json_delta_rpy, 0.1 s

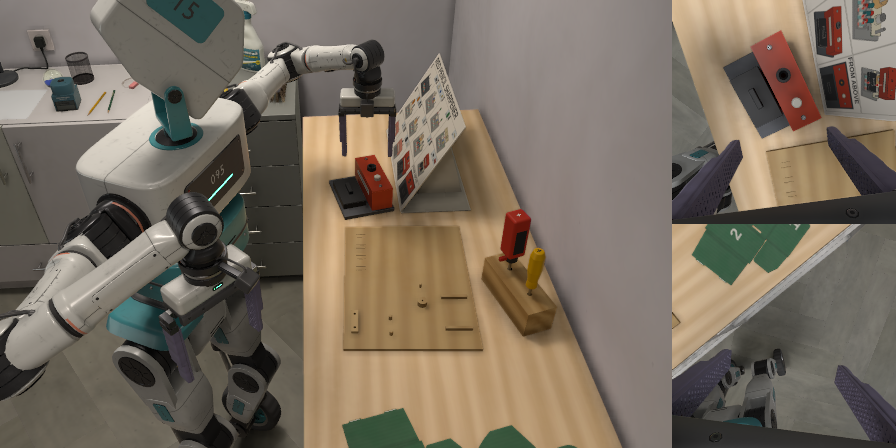R 330 -311 301, 0 0 -100, -36 -93 0, 128. L 289 453 193, 0 0 -100, 94 33 0, 105. Base. Camera 768 -835 1094, -31 70 -64, 92 39 -3

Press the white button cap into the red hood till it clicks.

{"left": {"grip": 1.00}}
